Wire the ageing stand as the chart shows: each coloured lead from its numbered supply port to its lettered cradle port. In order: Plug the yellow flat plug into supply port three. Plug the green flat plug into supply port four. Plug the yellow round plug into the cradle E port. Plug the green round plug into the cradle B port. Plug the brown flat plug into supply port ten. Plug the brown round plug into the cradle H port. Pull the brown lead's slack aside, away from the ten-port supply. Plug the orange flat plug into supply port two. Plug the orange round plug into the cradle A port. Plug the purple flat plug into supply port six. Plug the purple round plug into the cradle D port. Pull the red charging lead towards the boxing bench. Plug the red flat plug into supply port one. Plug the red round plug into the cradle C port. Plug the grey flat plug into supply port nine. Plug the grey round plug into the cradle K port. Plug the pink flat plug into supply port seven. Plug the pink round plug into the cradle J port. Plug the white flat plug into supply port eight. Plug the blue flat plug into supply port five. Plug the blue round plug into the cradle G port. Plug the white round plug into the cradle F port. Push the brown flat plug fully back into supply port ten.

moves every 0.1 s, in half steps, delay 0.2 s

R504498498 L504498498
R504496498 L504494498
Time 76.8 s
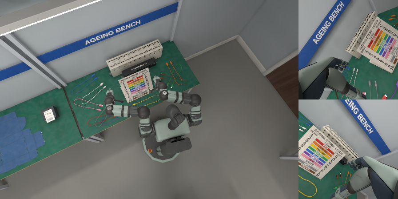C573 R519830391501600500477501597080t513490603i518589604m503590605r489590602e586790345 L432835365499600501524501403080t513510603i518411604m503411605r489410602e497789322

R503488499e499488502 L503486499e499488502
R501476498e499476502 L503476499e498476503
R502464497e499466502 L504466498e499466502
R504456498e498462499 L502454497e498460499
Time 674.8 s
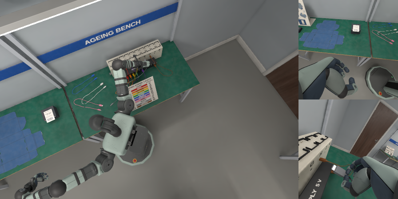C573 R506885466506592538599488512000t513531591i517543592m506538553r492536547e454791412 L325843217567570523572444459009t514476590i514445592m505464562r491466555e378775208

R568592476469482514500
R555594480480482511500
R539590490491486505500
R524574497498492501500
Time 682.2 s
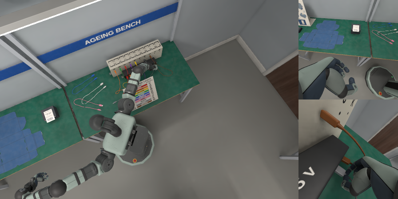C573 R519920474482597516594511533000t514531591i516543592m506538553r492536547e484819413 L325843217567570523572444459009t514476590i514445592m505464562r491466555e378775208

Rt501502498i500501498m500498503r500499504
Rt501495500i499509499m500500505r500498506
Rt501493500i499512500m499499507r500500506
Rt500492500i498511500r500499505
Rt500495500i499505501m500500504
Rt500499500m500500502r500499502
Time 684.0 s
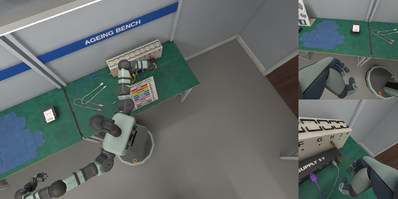C573 R508879455468595505570519569010t515524591i514556592m505536562r492534555e457791412 L325843217567570523572444459009t514476590i514445592m505464562r491466555e378775208

R424416480494442514500
R419418482491440511500e502434468
R415422483491438511500e514412451
R411424484491438511500e514424451
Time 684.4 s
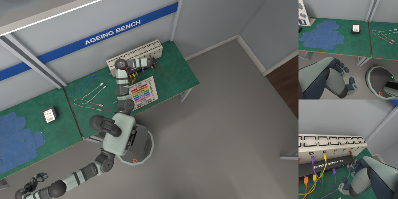C573 R493862450462592489540527588010t515524591i514556592m505536562r492534555e455784409 L325843217567570523572444459009t514476590i514445592m505464562r491466555e378775208

R411426484488438510500e511442457
R405430486488438508500e509454462
R401434487487438506500e511462467
R400440488487438504500e512474477
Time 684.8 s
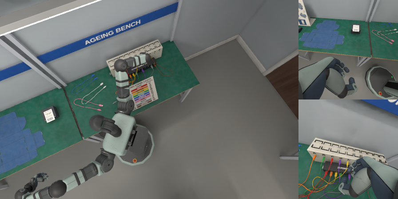C573 R473845446467587465494535593010t515524591i514556592m505536562r492534555e457768399 L325843217567570523572444459009t514476590i514445592m505464562r491466555e378775208

R397442487487438504500e515486487
R394448483487438504500e522494495
R391454482488438502500e520508508
R391462480487442500500e515522520
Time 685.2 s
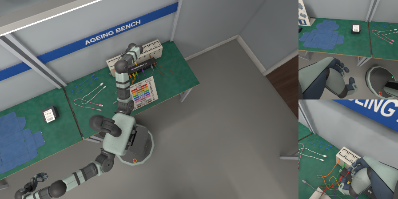C573 R447831442490581442446545572010t515524591i514556592m505536562r492534555e461761393 L325843217567570523572444459009t514476590i514445592m505464562r491466555e378775208

R390472476489444497500e508534533
R386480473489448497500e489546539
R387492469491452497500
R390508464493458498500
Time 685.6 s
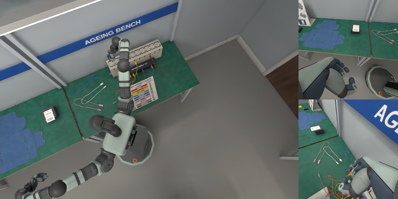C573 R426825438516576437425551542010t515524591i514556592m505536562r492534555e463765397 L325843217567570523572444459009t514476590i514445592m505464562r491466555e378775208

R394526456493466498500
R405542453496476499500
R424556453498484501500
R446556456498490501500
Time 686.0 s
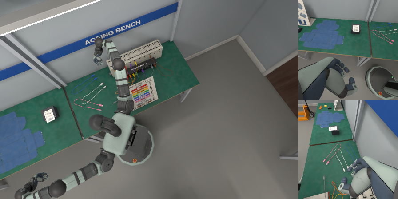C573 R400830429537571440418555514010t515524591i514556592m505536562r492534555e448776403 L325843217567570523572444459009t514476590i514445592m505464562r491466555e378775208

R466548467500492500500
R483532478500496500500
R495514491
hold
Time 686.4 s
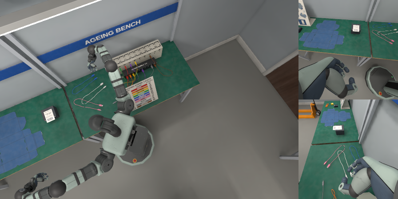C573 R391840422542570443418556508010t515524591i514556592m505536562r492534555e439778401 L325843217567570523572444459009t514476590i514445592m505464562r491466555e378775208

hold
hold
hold
hold
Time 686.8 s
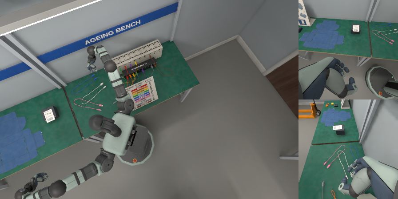C573 R390841421542570442417556508010t515524591i514556592m505536562r492534555e438778401 L325843217567570523572444459009t514476590i514445592m505464562r491466555e378775208

B499497495
B498492487
B496486478
B494480469
B493475460
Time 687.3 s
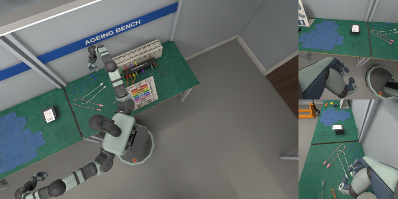C573 R395841424540570441418556511010t515524591i514556592m505536562r492534555e444778405 L324844222568570521571444456009t514476590i514445592m505464562r491466555e377775214

B491471452
B489466446
B488462439
B487459433
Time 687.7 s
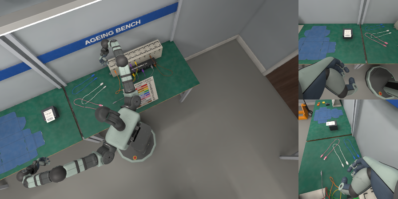C573 R417842441533570437419556520010t515524591i514556592m505536562r492534555e461778414 L324843247570570513566444449009t514476590i514445592m505464562r491466555e376775231

B486457429
B485454426
B484452423
B483452421
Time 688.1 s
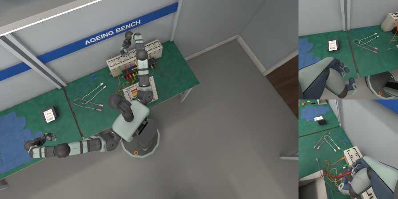C573 R461841462520570432425556536010t515524591i514556592m505536562r492534555e499778426 L331843291571570499554444437009t514476590i514445592m505464562r491466555e378775264

B483452420
B484452421
B484453424
B485455427
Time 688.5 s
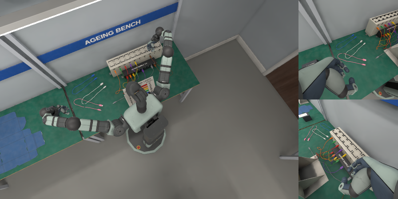C573 R526842475500570429437556555010t515524591i514556592m505536562r492534555e558778431 L354843347568570479535444425009t514476590i514445592m505464562r491466555e394775313

B486457430
B487460434
B488463440
B490467447
